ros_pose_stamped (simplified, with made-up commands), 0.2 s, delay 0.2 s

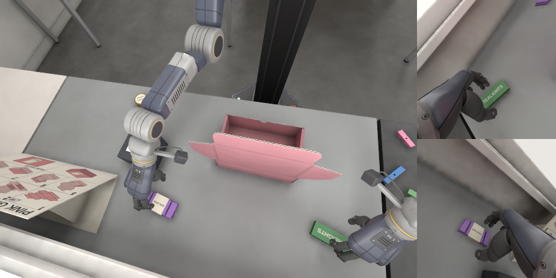R 692 -269 82, 5 1 -100, 99 -15 5, 67, tips 15 6 124, 24 87 125, 6 87 125, -10 40 66, -21 40 59. L 658 250 68, -8 -2 -100, -90 43 6, 57, tips 15 -11 124, 24 -82 125, 6 -82 125, -10 -41 67, -22 -39 59. Base. Camera 713 -28 682, -34 -21 -92, -28 95 -11
right_pose: {position: {x: 0.6920, y: -0.2692, z: 0.0817}, orientation: {x: 0.758, y: 0.652, z: 0.022, w: 0.013}}
right_gripper: {position: 0.0666}
right_thumb: {thumb_x: 0.0151, thumb_y: 0.0057, thumb_z: 0.1242}
right_index: {index_x: 0.0235, index_y: 0.0874, index_z: 0.1255}
right_middle: {middle_x: 0.0058, middle_y: 0.0871, middle_z: 0.1252}
right_ring: {ring_x: -0.0097, ring_y: 0.0398, ring_z: 0.0663}
right_little: {little_x: -0.0212, little_y: 0.0395, little_z: 0.0593}
left_pose: {position: {x: 0.6577, y: 0.2500, z: 0.0676}, orientation: {x: 0.532, y: -0.846, z: -0.014, w: 0.037}}
left_gripper: {position: 0.0565}
left_thumb: {thumb_x: 0.0149, thumb_y: -0.0108, thumb_z: 0.1244}
left_index: {index_x: 0.0237, index_y: -0.0825, index_z: 0.1254}
left_middle: {middle_x: 0.0064, middle_y: -0.0823, middle_z: 0.1252}
left_ring: {ring_x: -0.0102, ring_y: -0.0407, ring_z: 0.0668}
left_little: {little_x: -0.0216, little_y: -0.0389, little_z: 0.0592}
base: {forward: 0.0000, left: 0.0000, turn_left: 0.000}

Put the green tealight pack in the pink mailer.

right_pose: {position: {x: 0.7172, y: -0.2723, z: 0.0651}, orientation: {x: 0.761, y: 0.647, z: 0.027, w: 0.029}}
right_gripper: {position: 0.0662}
right_index: {index_x: 0.0234, index_y: 0.0871, index_z: 0.1257}
right_middle: {middle_x: 0.0058, middle_y: 0.0872, middle_z: 0.1252}
right_ring: {ring_x: -0.0098, ring_y: 0.0397, ring_z: 0.0663}
right_little: {little_x: -0.0209, little_y: 0.0396, little_z: 0.0593}
left_pose: {position: {x: 0.6800, y: 0.2503, z: 0.0643}, orientation: {x: 0.582, y: -0.812, z: -0.019, w: 0.037}}
left_gripper: {position: 0.0563}
left_thumb: {thumb_x: 0.0149, thumb_y: -0.0115, thumb_z: 0.1245}
left_index: {index_x: 0.0237, index_y: -0.0826, index_z: 0.1254}
left_middle: {middle_x: 0.0068, middle_y: -0.0830, middle_z: 0.1251}
left_ring: {ring_x: -0.0102, ring_y: -0.0407, ring_z: 0.0666}
left_little: {little_x: -0.0210, little_y: -0.0393, little_z: 0.0586}
